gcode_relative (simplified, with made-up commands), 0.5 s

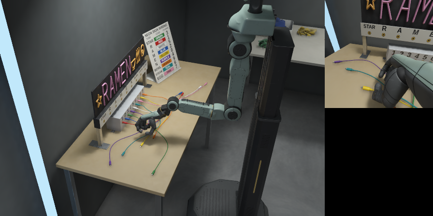R 575 74 904, 19 45 -87, 94 -35 3, 8, tips 22 37 129, 24 76 131, 8 52 89, -13 49 79. Base. Camera 230 1709 2305, 11 -80 -59, -99 -14 0

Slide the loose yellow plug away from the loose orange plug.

G91 G1 X0.3 Y11.4 Z-21.4 A-0.1 B-0.1 C2.0 S7.9
